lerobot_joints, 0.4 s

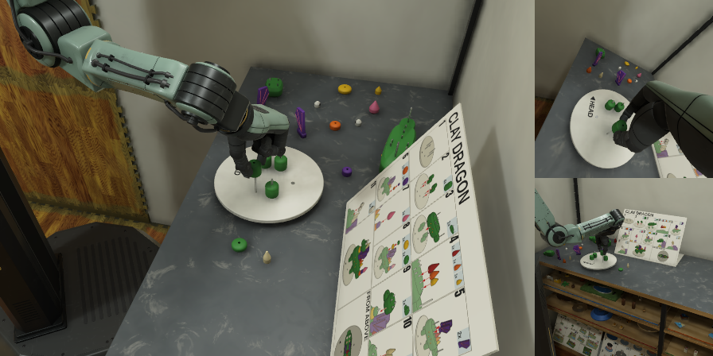R joints 56 19 79 37 -95 -83, 458 -343 101, 0 0 -100, 85 52 0, 11, tips 19 34 148, 21 74 150, 8 54 76, -13 51 68. Torso joints 778. Base. Camera 251 -992 715, 24 68 -69, 94 -34 -1
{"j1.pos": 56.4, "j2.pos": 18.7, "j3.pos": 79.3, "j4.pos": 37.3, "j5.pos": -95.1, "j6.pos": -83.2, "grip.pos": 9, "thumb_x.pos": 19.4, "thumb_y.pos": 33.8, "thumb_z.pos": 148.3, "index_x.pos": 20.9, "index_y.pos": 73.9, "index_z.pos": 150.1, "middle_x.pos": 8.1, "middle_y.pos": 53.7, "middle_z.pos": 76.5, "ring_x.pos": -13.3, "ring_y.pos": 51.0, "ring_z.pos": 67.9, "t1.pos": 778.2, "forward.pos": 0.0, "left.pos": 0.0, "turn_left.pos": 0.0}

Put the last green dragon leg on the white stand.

{"j1.pos": 56.0, "j2.pos": 18.6, "j3.pos": 79.3, "j4.pos": 36.8, "j5.pos": -94.5, "j6.pos": -83.4, "grip.pos": 0, "thumb_x.pos": 21.2, "thumb_y.pos": 48.5, "thumb_z.pos": 144.6, "index_x.pos": 22.9, "index_y.pos": 60.1, "index_z.pos": 146.0, "middle_x.pos": 8.1, "middle_y.pos": 53.7, "middle_z.pos": 76.3, "ring_x.pos": -13.2, "ring_y.pos": 50.3, "ring_z.pos": 68.2, "t1.pos": 778.2, "forward.pos": 0.0, "left.pos": 0.0, "turn_left.pos": 0.0}
